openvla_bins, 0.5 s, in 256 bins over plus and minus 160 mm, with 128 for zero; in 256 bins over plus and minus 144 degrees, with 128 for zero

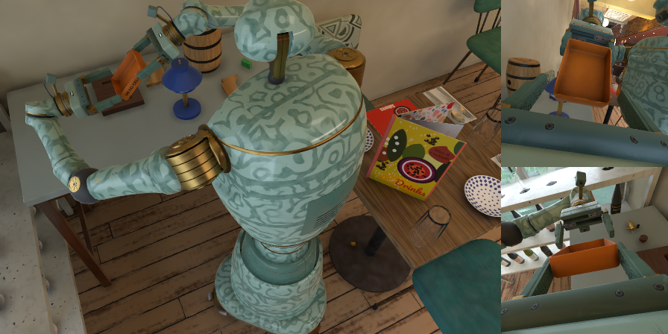R -322 -292 1124, -80 57 16, -43 -74 52, 90. L -399 -235 1140, 90 -42 15, 43 74 -52, 110. Base. Camera 1850, 2 -59 -81

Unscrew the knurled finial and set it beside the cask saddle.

128 128 128 128 128 128 185 128 97 78 126 124 128 255 128 128 128
